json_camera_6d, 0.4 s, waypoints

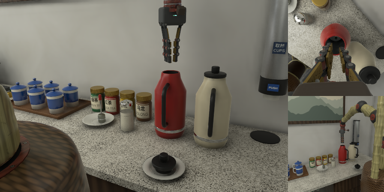R 106 -150 897, 2 95 31, 96 -11 27, 17. Camera 462, -2 -95 -31
{"arm": {"position": [0.106, -0.150, 0.897], "rotation": [-0.289, -0.290, 0.912, 0.957, -0.108, 0.269], "gripper": 0.017}}

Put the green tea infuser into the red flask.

{"arm": {"position": [0.103, -0.155, 0.890], "rotation": [-0.289, -0.289, 0.912, 0.957, -0.107, 0.270], "gripper": 0.057}}
